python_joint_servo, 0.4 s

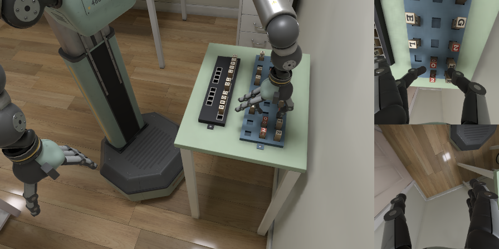R joints -8 125 -6 121 -59 23 37, 391 -467 232, 0 0 -100, 0 100 0, 126, tips 0 -75 145, 23 74 147, 0 74 147, -23 74 147. L joints 94 8 -119 57 -67 18 -17, 648 104 73, -1 0 -100, 93 36 -1, 43, tips 0 31 145, 23 -99 132, 0 -29 147, -23 -102 129. Torso joints 767. Base. Camera 811 -484 803, -40 44 -81, 80 59 -7
right.servo_j([-0.132, 2.187, -0.104, 2.104, -1.027, 0.394, 0.654])
right.gripper.move(0.126)
right.move_thumb(0.000, -0.075, 0.145)
right.move_index(0.023, 0.074, 0.147)
right.move_middle(0.000, 0.074, 0.147)
right.move_ring(-0.023, 0.074, 0.147)
left.servo_j([1.634, 0.138, -2.075, 0.999, -1.177, 0.321, -0.298])
left.gripper.move(0.043)
left.move_thumb(0.000, 0.031, 0.145)
left.move_index(0.023, -0.099, 0.132)
left.move_middle(0.000, -0.029, 0.147)
left.move_ring(-0.023, -0.102, 0.129)
torso.move(0.767)
base.move(0.000, 0.000, 0.000)

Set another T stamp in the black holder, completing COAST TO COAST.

right.servo_j([-0.130, 2.187, -0.104, 2.106, -1.028, 0.394, 0.655])
left.servo_j([1.581, 0.013, -2.175, 0.689, -1.162, 0.462, -0.433])
left.move_index(0.023, -0.104, 0.128)
left.move_middle(0.000, -0.030, 0.147)
